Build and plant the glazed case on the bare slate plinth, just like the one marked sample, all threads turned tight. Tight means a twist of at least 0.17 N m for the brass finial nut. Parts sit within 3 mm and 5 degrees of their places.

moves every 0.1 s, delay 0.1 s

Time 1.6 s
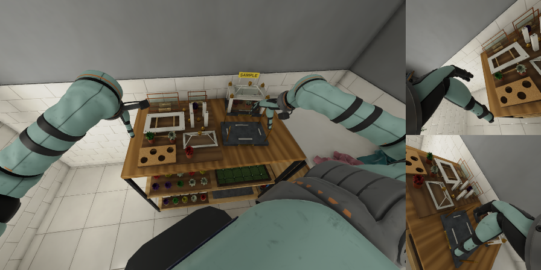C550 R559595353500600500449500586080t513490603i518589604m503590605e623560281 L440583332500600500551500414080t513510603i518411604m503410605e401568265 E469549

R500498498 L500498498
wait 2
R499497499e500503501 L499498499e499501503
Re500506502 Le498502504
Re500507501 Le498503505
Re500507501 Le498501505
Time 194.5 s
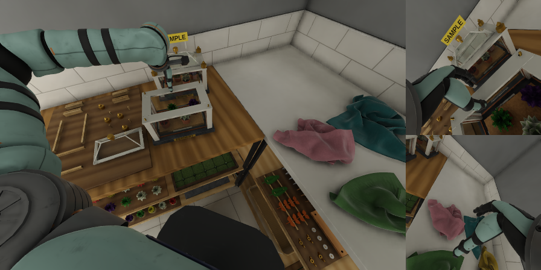C556 R600550288500600500514500599080t513490603i518589604m503590605e623516195 L462582368500600495524495403042t513488605i520433605m506433606e401527312 E520547

L450494504t500500499m500501500
L449496504501499500500t500500499
L449497505t500501500
L449500505
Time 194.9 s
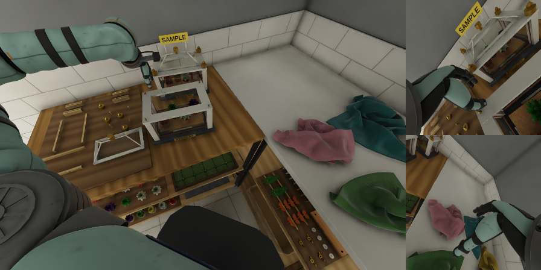C556 R600549288500600500514500599080t513490603i518589604m503590605e623516196 L442579370500600496524496403039t513486604i520434605m506434606e390525300 E520547

L450502504501500500500
L450505503
L450509503
L451513504501500501500
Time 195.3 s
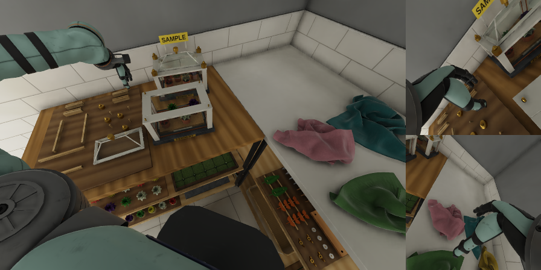C556 R600549288500600500514500599080t513490603i518589604m503590605e623516196 L419581373501600497524497403040t513487604i520435605m506434606e383524290 E520547

L452516504
L453518503
L454520503501499500500
L456522503502499500500
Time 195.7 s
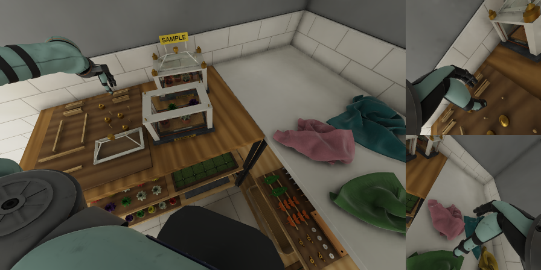C556 R600549288500600500514500599080t513490603i518589604m503590605e623516196 L395589375500600498524498403040t513487605i520435605m506434606e380524285 E520547

L456523503
L458522503
L461520503501500500500
L469516502
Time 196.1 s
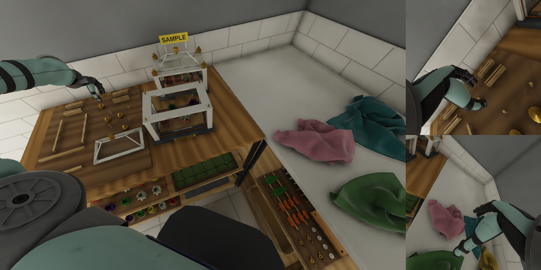C556 R600549288500600500514500599080t513490603i518589604m503590605e623516196 L378599377500600499524499403040t513487605i520435605m506434606e380526286 E520547

L479510501
L488505500
L496501499501500501500
hold
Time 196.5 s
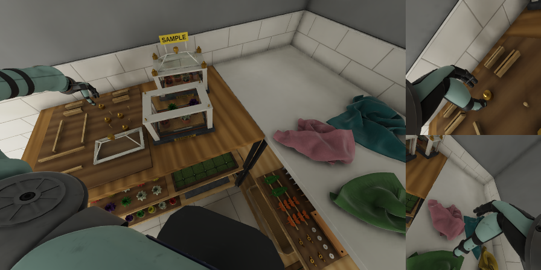C556 R600549288500600500514500599080t513490603i518589604m503590605e623516196 L367604378500600499524499403040t513487605i520435605m506434606e381530289 E520547

hold
hold
L501498499
L502498499
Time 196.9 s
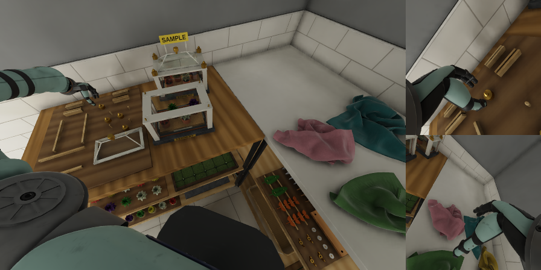C556 R600549288500600500514500599080t513490603i518589604m503590605e623516196 L367605378500600500524500403040t513487605i520435605m506434606e381530289 E520547

hold
L501498499
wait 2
L500506499
L500513499
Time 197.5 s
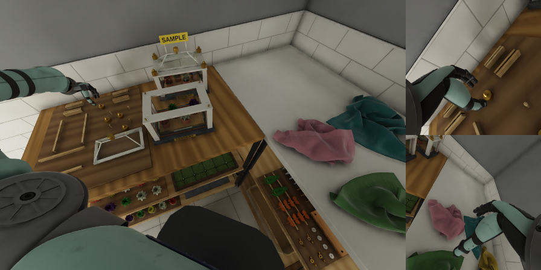C556 R600549288500600500514500599080t513490603i518589604m503590605e623516196 L367605378500600500524500403040t513487605i520435605m506434606e381530289 E520547

L500516499
L501517499t500497500i500503500m500503500
L501515499t500492500i500509500m500509500
L500510499t500488500i500512500m500513500
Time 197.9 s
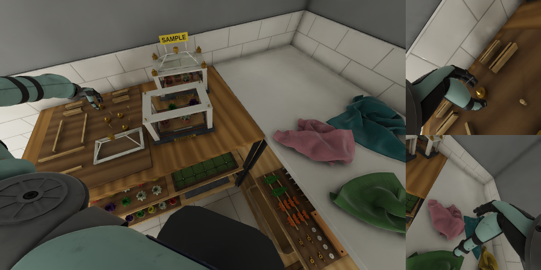C556 R600549288500600500514500599080t513490603i518589604m503590605e623516196 L368612378500600500524500403039t513486605i520435605m506435606e381533291 E520547

L500505498t500488500i500512500m500512500
Lt500496500i500506500m500506500
Lt500500499i499501499m500501499
Lt501490497i499505498m499505497
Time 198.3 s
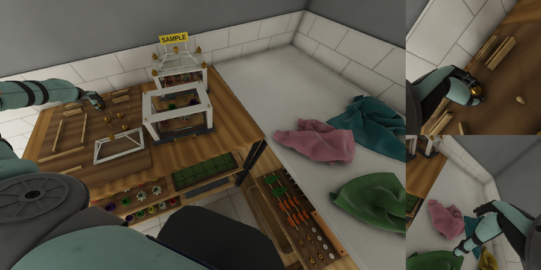C556 R600549288500600500514500599080t513490603i518589604m503590605e623516196 L367616378500600500524500403019t513477605i521445606m506446606e382535292 E520547

Lt502479493i498510497m499509496
Lt503473490i498513496m499512495
Lt503475490
Lt503475490i498515495m500513495
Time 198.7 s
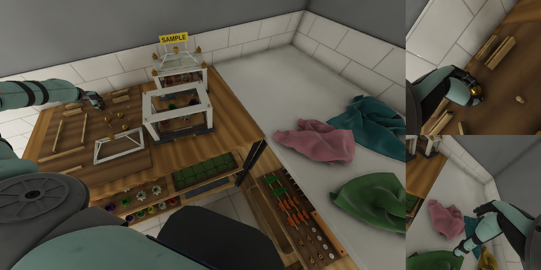C556 R600549288500600500514500599080t513490603i518589604m503590605e623516196 L367616378500600500524500403016t513475604i520446605m505447605e382535292 E520547

hold
L500498500
hold
hold
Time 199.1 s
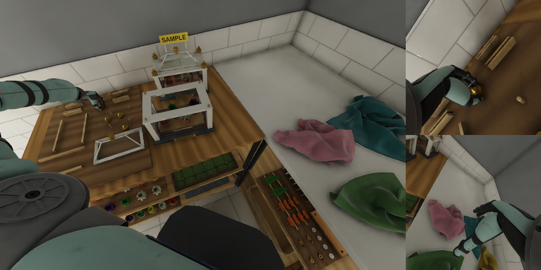C556 R600549288500600500514500599080t513490603i518589604m503590605e623516196 L367616378500600500524500403015t512475604i521447605m506448606e382535292 E520547

L503488499t503477491i497513495m498511494
L508478499i497512496m498511495
L522476498t503478492
L538476497
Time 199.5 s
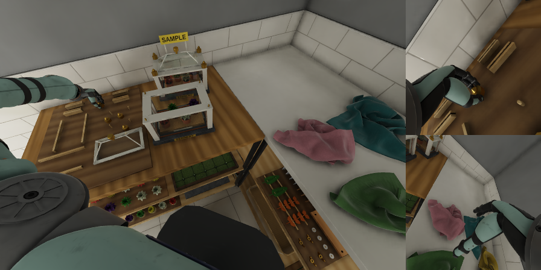C556 R600549288500600500514500599080t513490603i518589604m503590605e623516196 L369611378500600500524500403015t512475604i521447605m505448605e381532291 E520547

L546476498t503477491i498513495
L549477498
L550478498
L550478498
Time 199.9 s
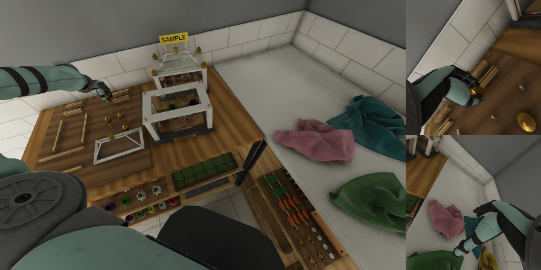C556 R600549288500600500514500599080t513490603i518589604m503590605e623516196 L388602378499600501524501403015t512475604i521446605m505448605e381527288 E520547

L551479498499500499500t504476490i497514495m500511495
L551479498
L550480498
L551481498t503475490
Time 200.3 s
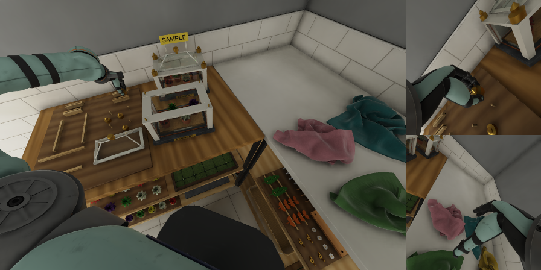C556 R600549288500600500514500599080t513490603i518589604m503590605e623516196 L410593377500600500525500403015t513475604i520446605m505448605e383527291 E520547

L551482498i498515495e514500520
L551483498
L552484498
L552486498
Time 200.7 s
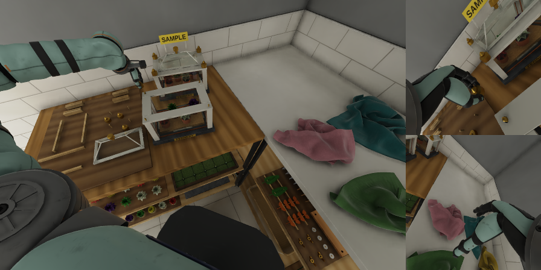C556 R600549288500600500514500599080t513490603i518589604m503590605e623516196 L433585376500600500525500403015t513475604i520446606m505448605e388527299 E520547

L552487498
L552487498t503476491i497514495
L552488498
L553489498
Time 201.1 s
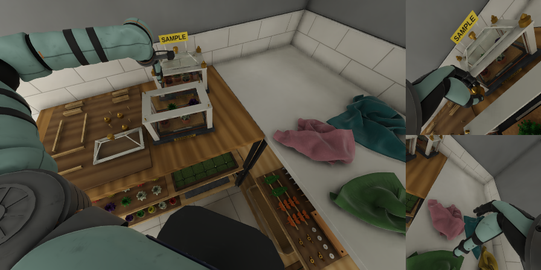C556 R600549288500600500514500599080t513490603i518589604m503590605e623516195 L456580376500600500525500403015t513475604i520446606m505448605e400528311 E520547

L553489498
L552490498501501500500
L549493497
L543496497
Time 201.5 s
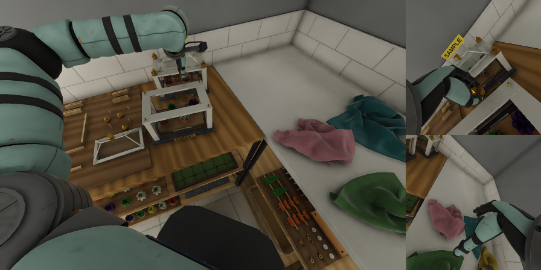C556 R600549287500600500514500599080t513490603i518589604m503590605e623516195 L479576375500600500524500403015t513475604i520446606m505448605e417528321 E520547

L526505498
L508513499t502477491
L500510499
L498502499500500499500
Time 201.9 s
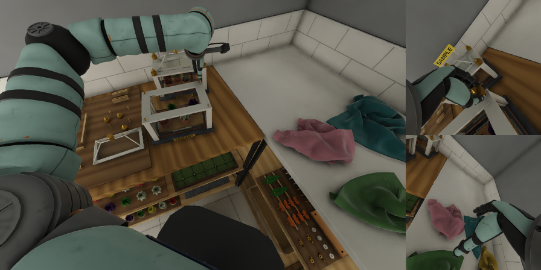C556 R600549287500600500514500599080t513490603i518589604m503590605e623516195 L492578375499600500524500403015t513475604i520446606m505448605e427529325 E520547

hold
hold
hold
hold
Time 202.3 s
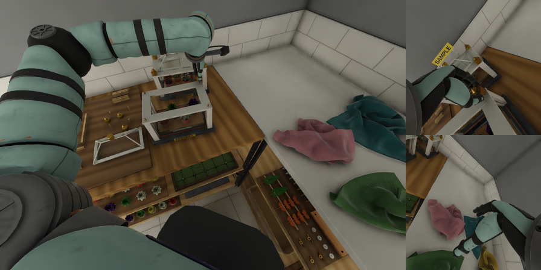C556 R600549287500600500514500599080t513490603i518589604m503590605e623516195 L492579375500600500524500403015t513475604i520446606m505448605e427530325 E520547

L499499499
L498499499
L498499499
hold
hold
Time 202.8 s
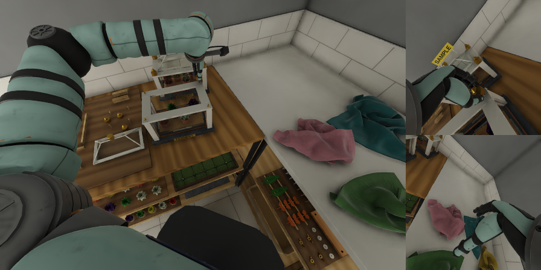C556 R600549287500600500514500599080t513490603i518589604m503590605e623516195 L492579375500600500524500403015t513475604i520446606m505448605e427530325 E520547

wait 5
L499501499
L498504499
L498505499
L499504499
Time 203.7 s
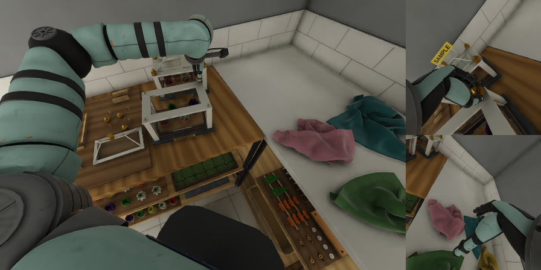C556 R600549287500600500514500599080t513490603i518589604m503590605e623516195 L491581375500600500524500403015t512475604i520446606m505448605e427530325 E520547

L499503499
L499503499
hold
hold
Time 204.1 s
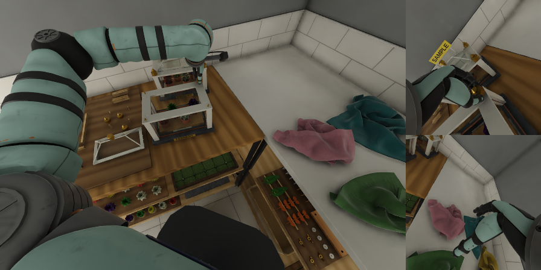C556 R600549287500600500514500599080t513490603i518589604m503590605e623516195 L491583375500600500524500403015t513475604i520446605m505448605e427532325 E520547

hold
L499500499499523500500t501488497i499508498m500505498e484505496
L499499500499542500500t500499500i500500501m500501500
L498498499500531500500t500501500i500499500m500499500
L498497499t500501500i500498500m500498500
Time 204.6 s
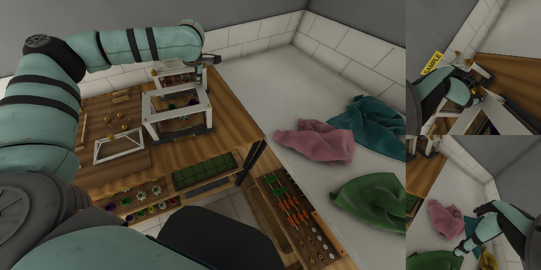C556 R600549288500600500514500599080t513490603i518589604m503590605e623516195 L492583375500600499492499400017t512476604i520446606m505447605e420534323 E520547

L500488499500502499500t500502500i500498499m500498500
L498477498500501499500t500499500i500501500m500500499
L488467494500503500500t500504500i500496500m500494500
L476464490500507500500t500509500i500491500m500489500
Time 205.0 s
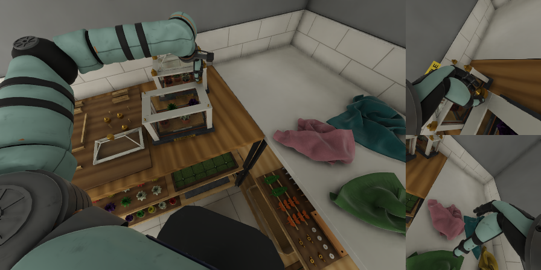C556 R600549287500600500514500599080t513490603i518589604m503590605e623516195 L491578375500600500482500402021t513478605i520443606m505446605e417532322 E520547

L463472486500511500500
L453485482500514500500
L449493481500515500500
L448497481499515500500
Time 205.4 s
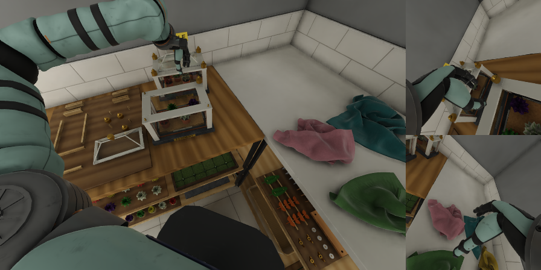C556 R600549287500600500514500599080t513490603i518589604m503590605e623517195 L476567369500600501467501406038t513486605i520435606m505435605e402527312 E520547

L448501480499515500500
L449504480499516500500
L449509480499515500500
L450514480499515500500
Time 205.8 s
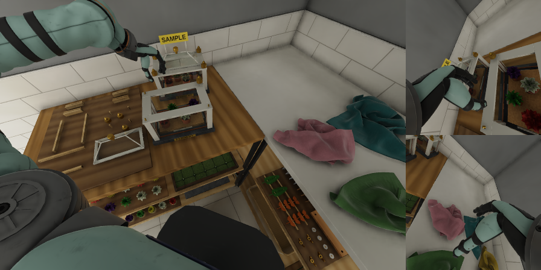C556 R600549288500600500514500599080t513490603i518589604m503590605e623516196 L454568361500600501445501416040t513487605i520435606m505435605e385524293 E520547

L452519481499515500500
L453522483500514501500
L454525483500513501500
L455527482499513500500
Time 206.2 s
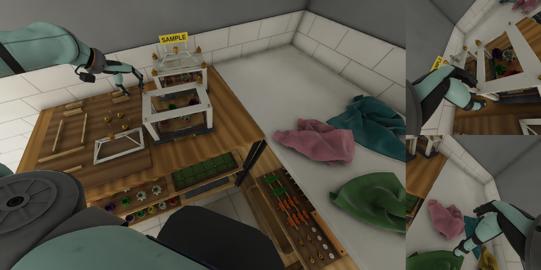C556 R600549288500600500514500599080t513490603i518589604m503590605e623516196 L433576353500600501428501431040t513487605i520435606m505435605e379518276 E520547

L457528483499513500500
L460530484500512501500
L468535487500510501500
L478538491500507500500
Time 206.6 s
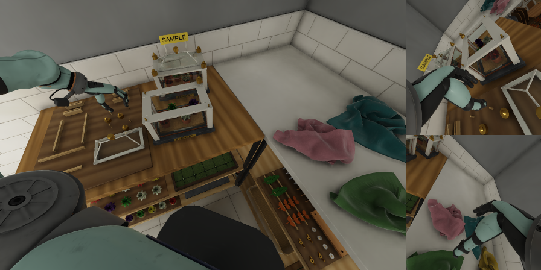C556 R600549288500600500514500599080t513490603i518589604m503590605e623516196 L414589346500600500416500445040t513487605i520435606m505435605e377517270 E520547

L489532495500504501500
L496522498
L499510498
hold
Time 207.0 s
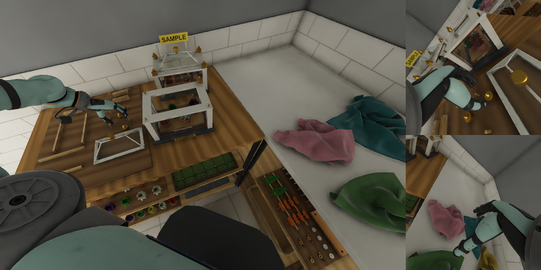C556 R600549288500600500514500599080t513490603i518589604m503590605e623516196 L408604344500600500413500451040t513487605i520435606m505435605e377520274 E520547

hold
L501498499
L501500500
L501506500
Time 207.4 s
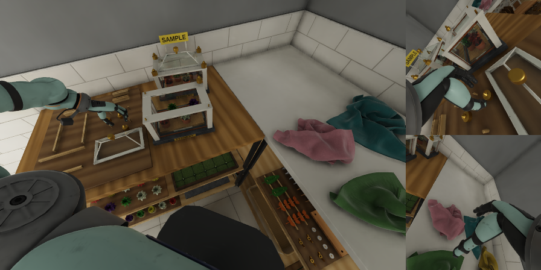C556 R600549288500600500514500599080t513490603i518589604m503590605e623516196 L408604344500600500413500451040t513487605i520435606m505435605e377521275 E520547

L501513499
L501516499
L500517499t500496500i500504500m500503500
L501515499t500491500i500509500m500509500
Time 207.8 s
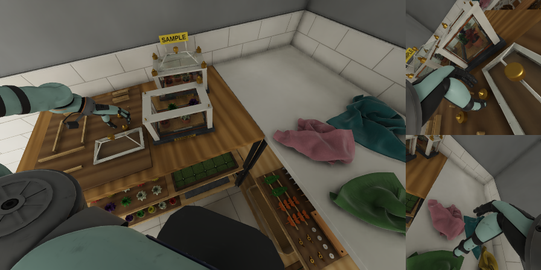C556 R600549288500600500514500599080t513490603i518589604m503590605e623516196 L408610344500600500413500451040t513487605i520435606m505435605e377523277 E520547

L501511498t500487500i500513500m500512500
L500505498t500488500i500509500m500512500
L500500499t500496500i500507500m500506500
Lt500497499i500504499m500502499
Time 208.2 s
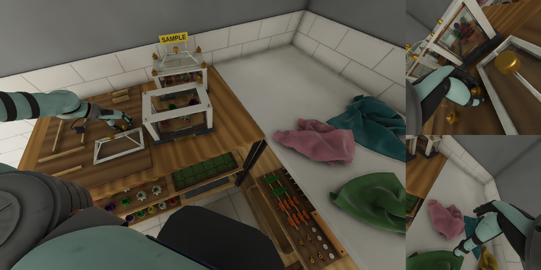C556 R600549288500600500514500599080t513490603i518589604m503590605e623516196 L408615344499600500413500451019t513477605i520445606m505445606e377525279 E520547

Lt501486495i499508497m500506496
Lt503476490i498512495m500510494
Lt503477491m500510495
Lt502483494i498509497m500508497
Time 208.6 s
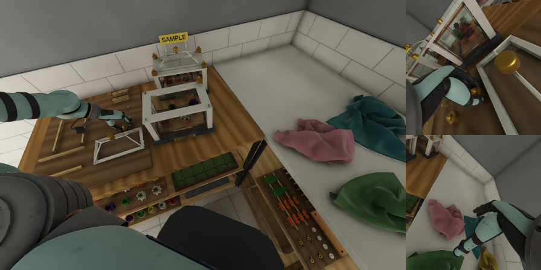C556 R600549288500600500514500599080t513490603i518589604m503590605e623516196 L408616344500600500413500451016t513476604i520447605m505446605e377525279 E520547

Lt501484495
hold
L501498499
hold
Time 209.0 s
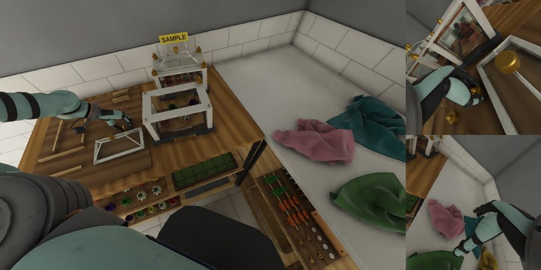C556 R600549288500600500514500599080t513490603i518589604m503590605e623516196 L408616344500600500413500451016t513475604i520447605m505446605e377525279 E520547

hold
hold
L500489500
L500477500500500499500
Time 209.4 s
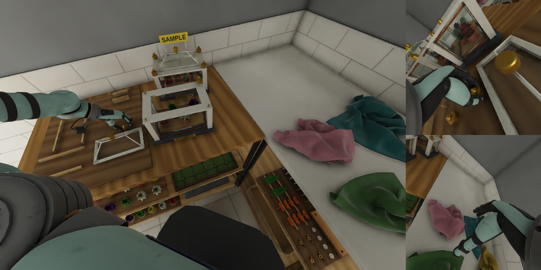C556 R600549288500600500514500599080t513490603i518589604m503590605e623516196 L409615344500600500413500451016t513476604i520447605m505446605e377525279 E520547

L501464499e492504478
L502454499500500500500t502482494m500509497
L506450499t503480492i498511496m500510496
L514450500t503477491i498512495m500511495
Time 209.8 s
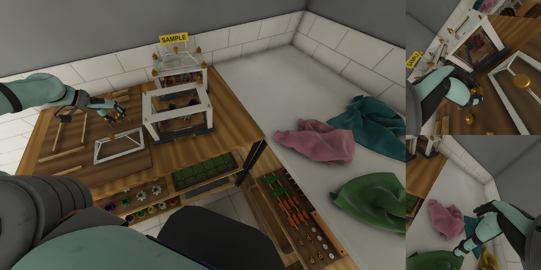C556 R600549288500600500514500599080t513490603i518589604m503590605e623516196 L409599344500600500413500451016t513475604i520447605m505446605e374527270 E520547

L527456503t503476491i498513496m500512495
L538464504
L545473505
L549481505
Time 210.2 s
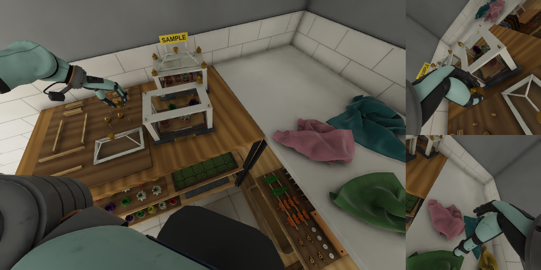C556 R601550288500600500514500599080t513490603i518589604m503590605e623516196 L422581346500600500413500451016t513475604i521447606m506446605e374525269 E520547

L551485504
L551486503
L552488501
L552490499
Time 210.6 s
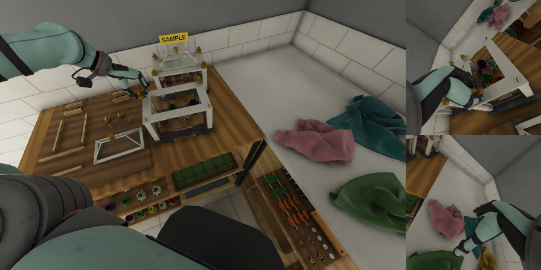C556 R600549288500600500514500599080t513490603i518589604m503590605e623516196 L445575348499600500413499451016t513475604i521447606m506446605e379522280 E520547

L552492497
L552495496e523490531
L553497494e527487531
L553498492
